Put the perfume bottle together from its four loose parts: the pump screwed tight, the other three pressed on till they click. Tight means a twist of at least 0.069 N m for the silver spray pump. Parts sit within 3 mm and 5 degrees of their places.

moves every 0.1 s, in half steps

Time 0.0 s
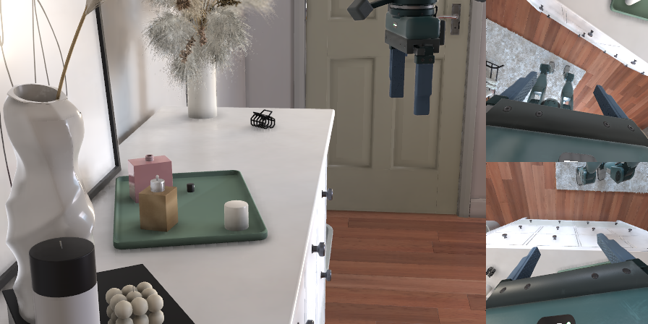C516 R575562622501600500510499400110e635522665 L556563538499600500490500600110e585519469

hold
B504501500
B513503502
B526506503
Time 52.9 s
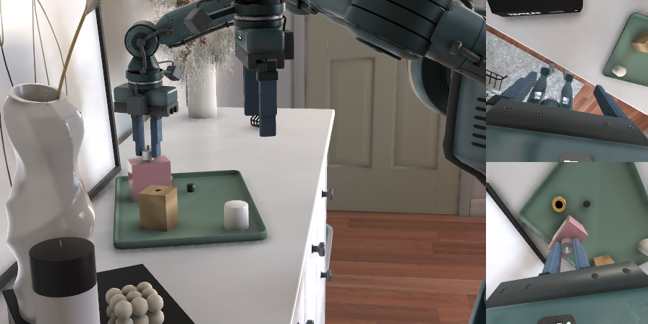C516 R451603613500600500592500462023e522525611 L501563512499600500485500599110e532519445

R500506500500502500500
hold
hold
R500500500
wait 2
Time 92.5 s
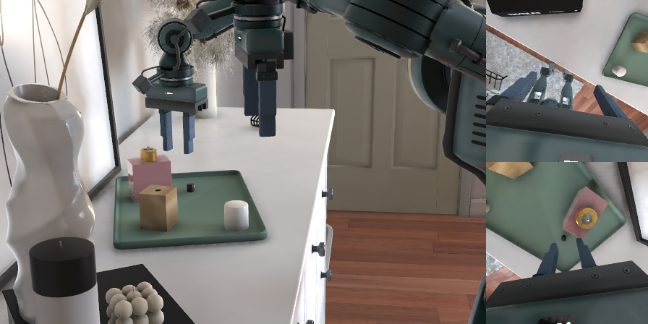C516 R466605619500600501412500547036e534519621 L501563512499600500485500599110e532519445

R542570512499488498500
R523558508500492500500
R508540503500494500500
R503518501
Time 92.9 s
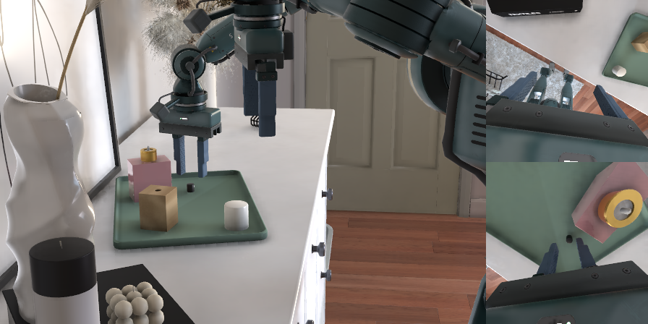C516 R471616620500600500409500542036e535522625 L501563512499600500485500599110e532519444

hold
R500500500
hold
hold
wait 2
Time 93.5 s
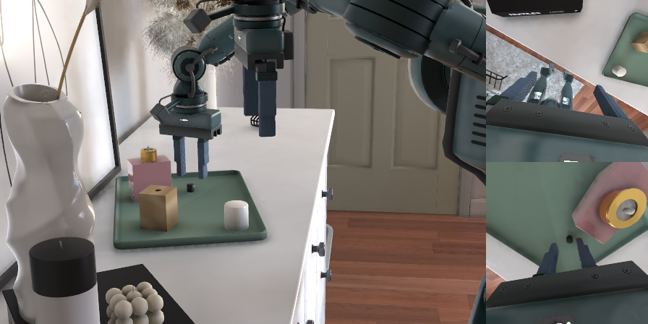C516 R471616620500600500409500542036e535523625 L501563512499600500485500599110e532519445

R498514505
R496526511500500500485
R497532508
R497530503
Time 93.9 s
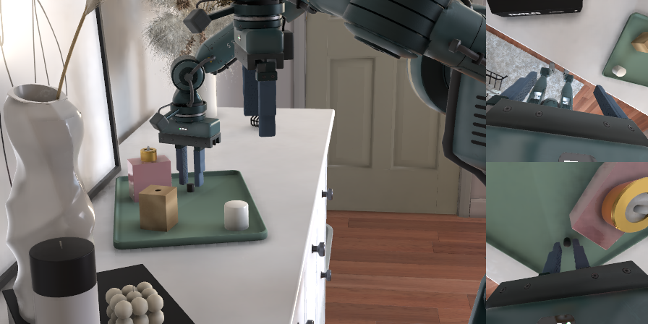C516 R470621622500600500409500542021e533526625 L501563512499600500485500599110e532519445

R500518500
hold
hold
R500500500500500500479
hold
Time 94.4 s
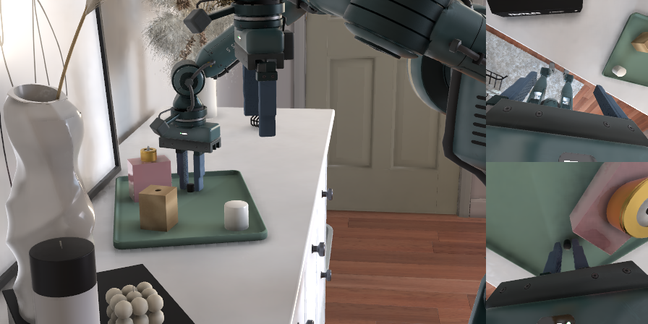C516 R470623621500600500409500542019e532527625 L501563512499600500485500599110e532519445

hold
hold
hold
hold
R500486500
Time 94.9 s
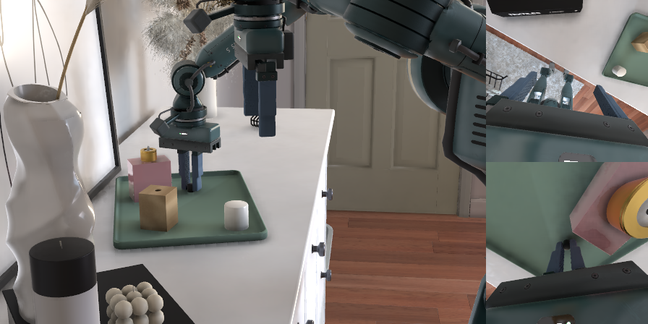C516 R470623621500600500409500542013e532527625 L501563512499600500485500599110e532519445

R500470500
R500448500
R497430499
R487420495
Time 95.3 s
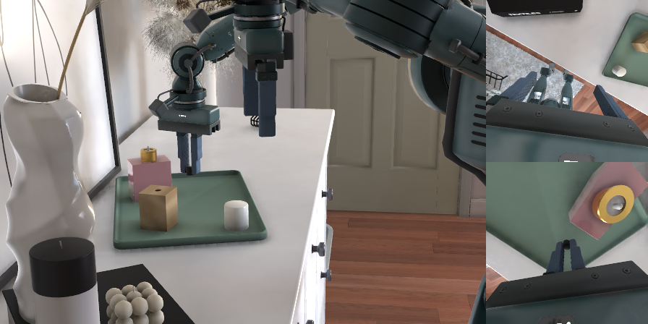C516 R470612621500600500409500542013e536522625 L501563512499600500485500599110e532519445

R474420489
R454428483
R437442475
R436462473
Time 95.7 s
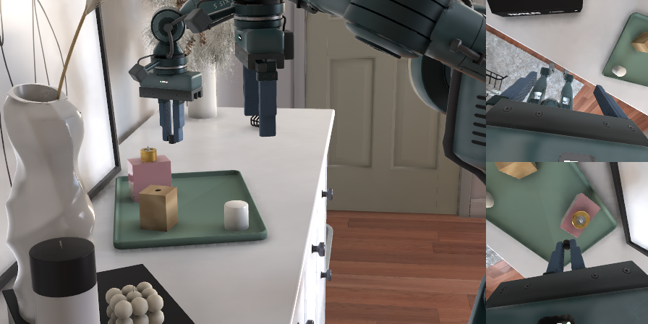C516 R460596618500600500409500542013e531519619 L501563512499600500485500599110e532519445

R445478478
R461496486
R479508492
R492508497
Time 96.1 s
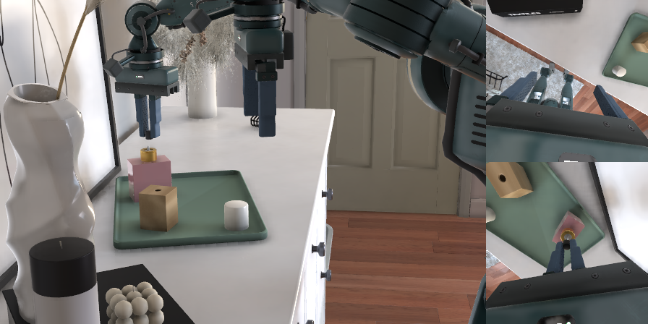C516 R451594614501600500409501542013e524522612 L501563512499600500485500599110e532519445

hold
hold
hold
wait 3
R499512503
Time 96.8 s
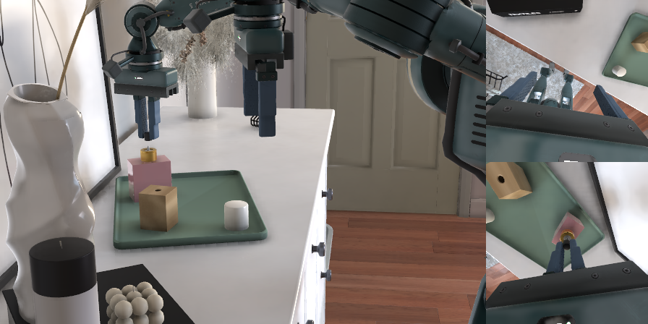C516 R451595614500600500409500542013e524522612 L501563512499600500485500599110e532519445

R497524503
R499530503
R498530501
R500530500
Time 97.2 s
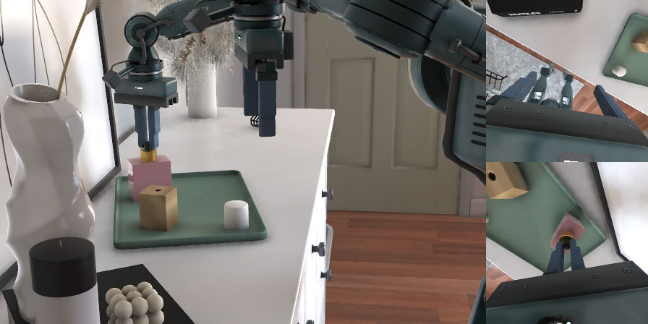C516 R451599614500600500409500542013e523525612 L501563512499600500485500599110e532519445

R501536502
R501538502
hold
R501536502
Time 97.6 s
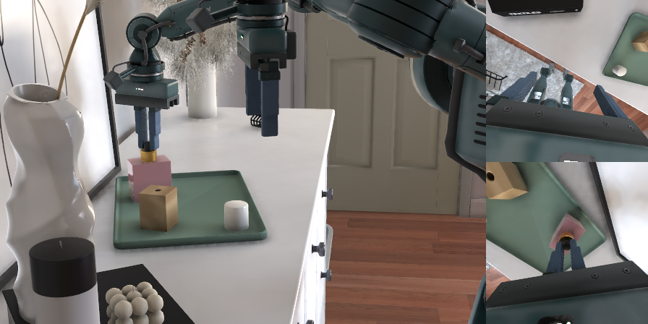C516 R451600614499600500409499542014e523525612 L502563512499600500485500599110e532519445

hold
R501532502
R501520502
R501508502
R501502502
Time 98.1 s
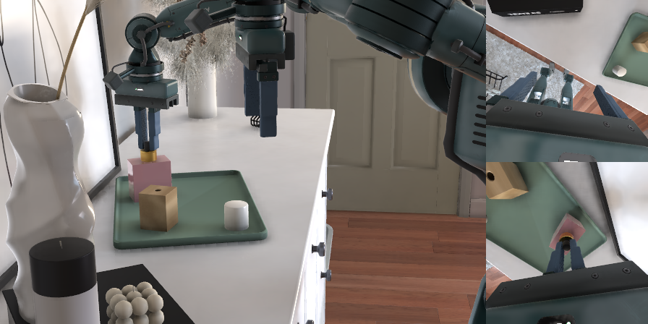C516 R451600614500600500409500542013e523525612 L501564512499600500485500599110e532519444

R501496502
hold
R500496500
hold
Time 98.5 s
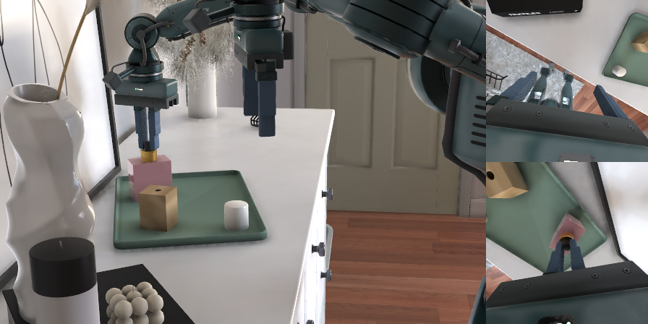C516 R451600615500600500409500542013e523525612 L501563512499600500485500599110e532519445

hold
hold
R500500500500500500513
hold
hold
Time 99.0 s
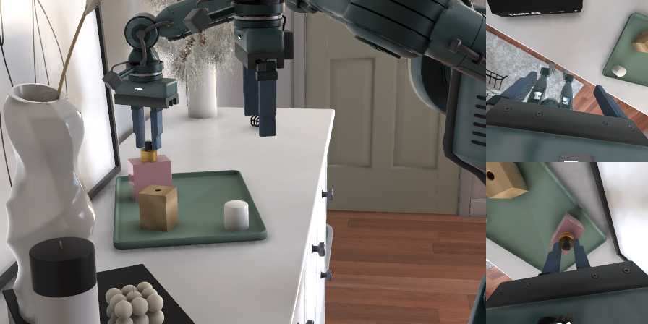C516 R451600615500600500409500542026e523524612 L501563512499600500485500599110e532519445

hold
hold
hold
R500484500500500500537
R503468497
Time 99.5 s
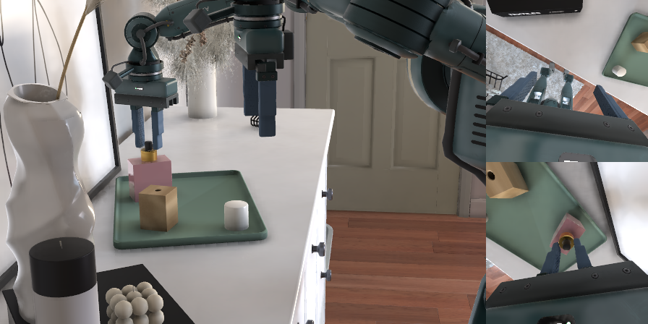C516 R451599615500600500409500542031e523524612 L501563512499600500485500599110e532519445

R512458486501496502500
R522458475501490502500
R539478459500484500500e534472523
R554504444499478498500e538482532
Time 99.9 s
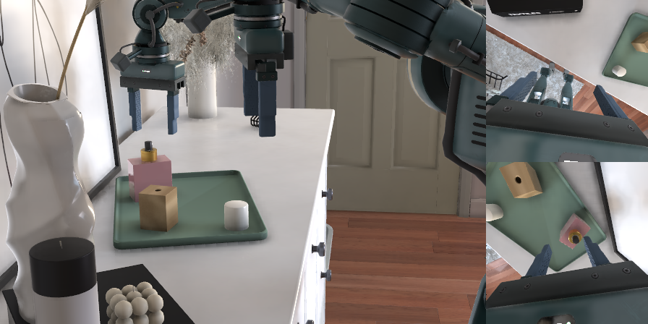C516 R456591609499600500406499535063e529517615 L501563512499600500485500599110e532519445

R562520432499474498500e536482528
R568526425500472500500e531478517
R572528424500470500500
R574530423499470498500e519494514
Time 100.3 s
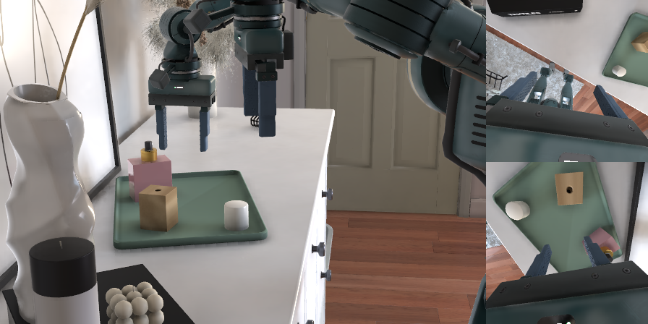C516 R471596593499600501401499514063e536513619 L501563512499600500485500599110e532519445

R572530424499470498500e512506517
R573532425499470498500
R566534430497472499500
R558534436497476499500e491504493
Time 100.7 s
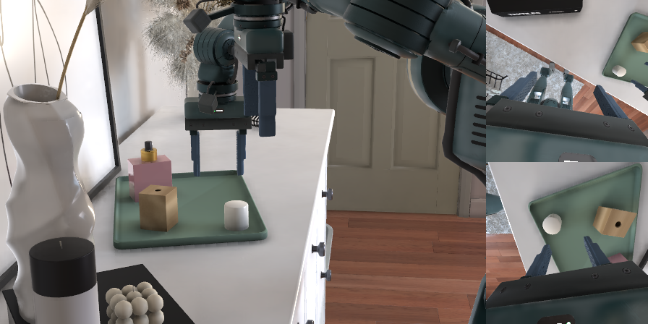C516 R487603577499600500400499492063e537513620 L501563512499600500485500599110e532519445

R538534457500482500500e486518502
R518532481500488500500
R507520495
hold
